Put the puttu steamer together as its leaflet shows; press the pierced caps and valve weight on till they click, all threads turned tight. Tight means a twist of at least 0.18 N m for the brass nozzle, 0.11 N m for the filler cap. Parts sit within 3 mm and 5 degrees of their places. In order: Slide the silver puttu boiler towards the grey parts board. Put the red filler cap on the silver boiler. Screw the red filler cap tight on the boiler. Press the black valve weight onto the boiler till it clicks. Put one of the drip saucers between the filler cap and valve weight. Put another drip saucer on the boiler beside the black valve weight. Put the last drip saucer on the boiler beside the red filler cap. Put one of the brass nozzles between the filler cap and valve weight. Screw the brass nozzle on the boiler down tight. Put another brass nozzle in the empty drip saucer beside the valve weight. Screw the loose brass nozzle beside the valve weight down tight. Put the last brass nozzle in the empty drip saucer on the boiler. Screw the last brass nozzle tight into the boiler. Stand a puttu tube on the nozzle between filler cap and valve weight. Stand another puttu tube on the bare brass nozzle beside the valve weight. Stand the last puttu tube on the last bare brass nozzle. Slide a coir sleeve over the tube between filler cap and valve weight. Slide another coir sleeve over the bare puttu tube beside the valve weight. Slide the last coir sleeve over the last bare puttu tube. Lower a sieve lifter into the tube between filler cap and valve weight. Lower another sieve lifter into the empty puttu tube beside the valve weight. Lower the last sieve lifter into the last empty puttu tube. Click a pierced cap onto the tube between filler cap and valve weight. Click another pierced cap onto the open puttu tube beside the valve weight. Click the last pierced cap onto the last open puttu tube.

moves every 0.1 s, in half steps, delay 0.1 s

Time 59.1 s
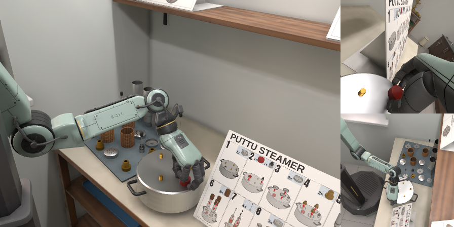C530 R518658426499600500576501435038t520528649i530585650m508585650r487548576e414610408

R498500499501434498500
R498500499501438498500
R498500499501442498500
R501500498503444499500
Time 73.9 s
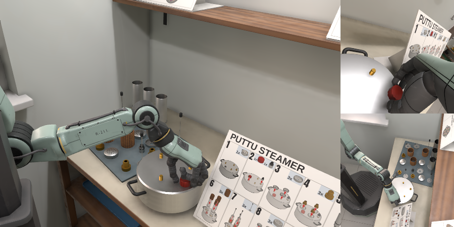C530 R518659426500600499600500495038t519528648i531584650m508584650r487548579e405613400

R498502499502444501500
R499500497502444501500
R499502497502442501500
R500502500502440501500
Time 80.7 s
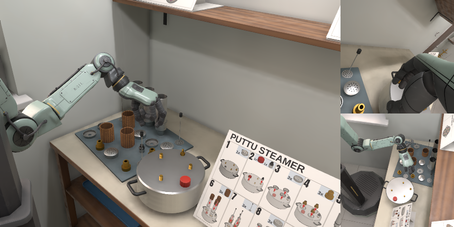C530 R484641483517598497598483487040t519527649i531586650m508586650r487548579e399612416

R455576571503450495500
R475608539504464498500
R489612515503480499500
R496596502
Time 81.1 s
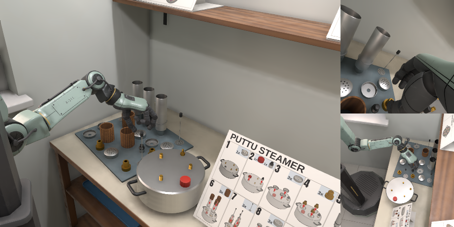C530 R476659497520598502596480520040t519527649i531586650m508586650r487548579e393613411

R498560499
hold
R500502500
hold
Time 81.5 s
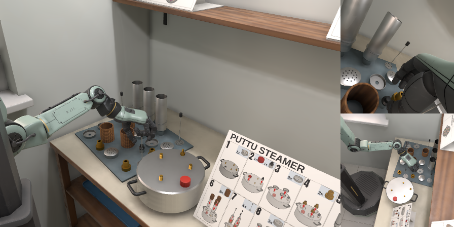C530 R476669497520598504596479521040t519527649i531586650m508586650r487548579e393614410

R500504500t500501500i500497500
R500532500t500505500i500495500m501496500
R499562497
R499562497m500496500
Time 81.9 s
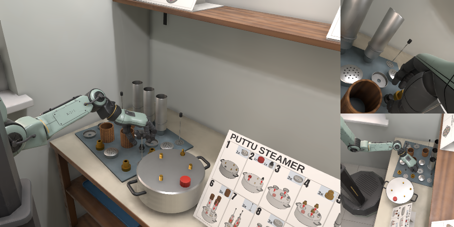C530 R476672497520598504596479521038t519528649i531584650m508585650r487548579e393614410

R498546499t500503499i500497499m500499500
R498524499t500499500i500499500
Rt501502500i500498500m500499500
R501510498500500500500t501506499i500496499m500496499r500500498
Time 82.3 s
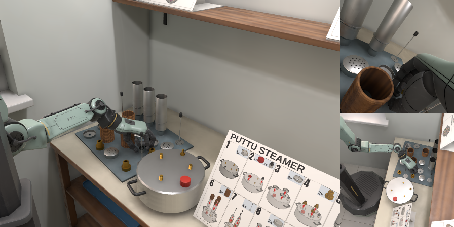C530 R476681496520598504596479521028t519534648i531580650m508582649r487548579e393613411

Rt502512497i499493498m500493498r500500496
Rt500497501i500499500m500500501r500500501
Rt500493502m500499501
R501506498500498500500t500498501i500500501r500500503
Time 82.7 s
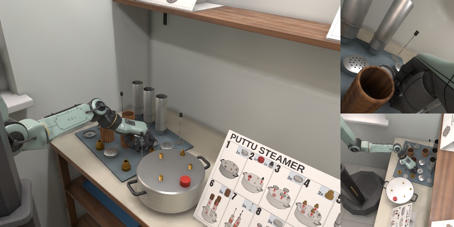C530 R476681497520598504596480521019t520539646i530577649m508578649r487548578e393613411

Rt502516496i499490497m499490496r500501498
R499508497498500499500t504531488i498482494m499483493r500500496
R498506499t504535484i497480492m499482491
Rt504534485i497481493m499483493r500500497
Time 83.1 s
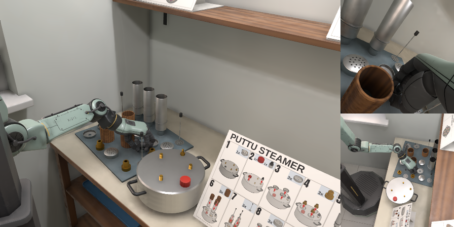C530 R476682496520598504595480522012t521543646i531574649m508574648r487549577e393613411

Ri497480493r500500497
Rm500483493r500500497
R500490500500502500500r500501497
R500474500t503532484r500501497
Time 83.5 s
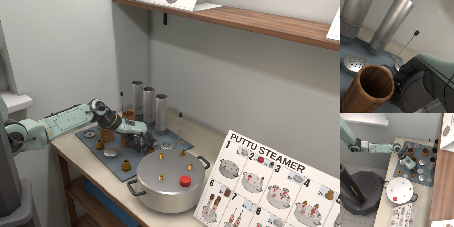C530 R476681496520598504595480522011t521544646i531574649m507574648r487548573e393613411

R503448499
R505426496t503533484r500501497
R509406492
R517394487
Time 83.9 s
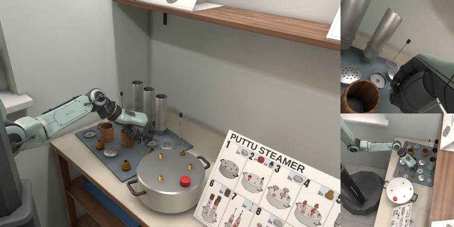C530 R477669496520598504596479521011t521544646i532574649m508574649r487550570e392614409

R530394476r500501498
R546402464
R564422449
R578446436
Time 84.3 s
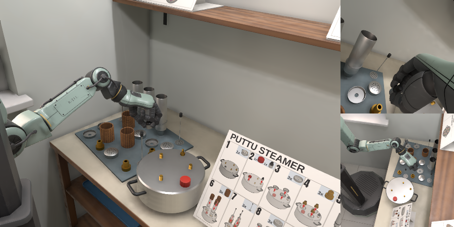C530 R485646489520598505596479521011t521544646i532574649m508574649r486551567e394614409

R585472429
R588490426
R587502425
R585508429
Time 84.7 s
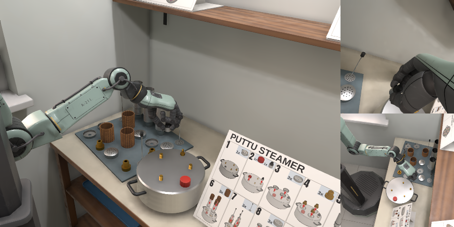C530 R504641473519598504596480521011t521544646i532574649m508574649r487551567e399613408

R562528448
R534546469
R512534486
R501512498
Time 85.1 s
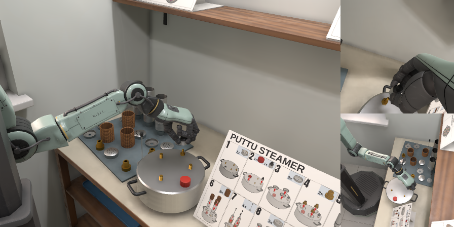C530 R516648463519598504596480521011t521544646i532574649m508574649r487551567e404613406

hold
hold
R497504501
R497510501499500502500
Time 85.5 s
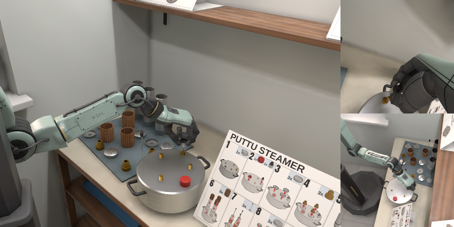C530 R516649463520598504596479521011t521544646i532574649m508574649r487551567e403613406

R497516501
R497518501
R498518499
R500518500
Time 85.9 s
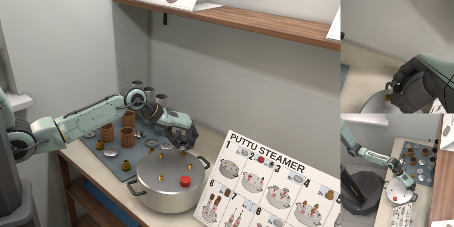C530 R515652463519598504596480521011t521544646i532574649m508574649r487551567e403613406

R500516500
R500518500
R499526502
R499524502
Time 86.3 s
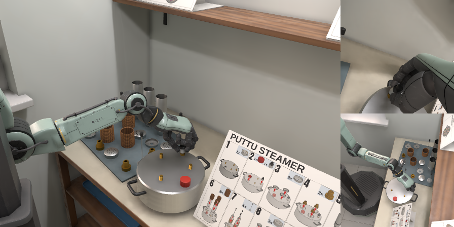C530 R515656463519598504596480521011t520544646i532573649m508574649r487551567e403613406

R499520502
R499526502
R499528502
R499530502
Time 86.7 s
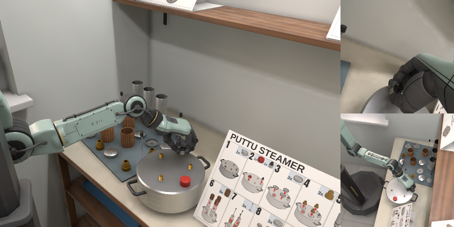C530 R515657463520598504596479521011t520544646i532573649m508574649r487551567e403613406

hold
hold
hold
R499518502
R499510502
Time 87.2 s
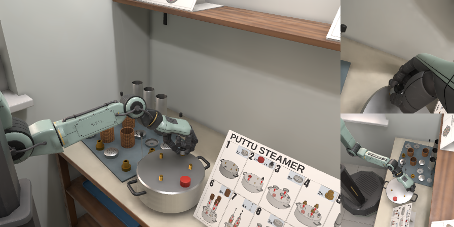C530 R515658463521598504595479521010t520544646i532573649m508574649r487551567e402613406

R499500502
R499490502
R499490502
R499490502
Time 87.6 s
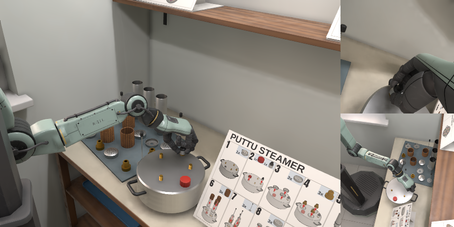C530 R515657463519598503596481521011t520544646i532573649m508574649r487551567e402613406

hold
hold
R499494502t502517494i498491497m499491496
R499498502501498498500t500501500i500500501m500499500
Rt500499500i500501500m500501500
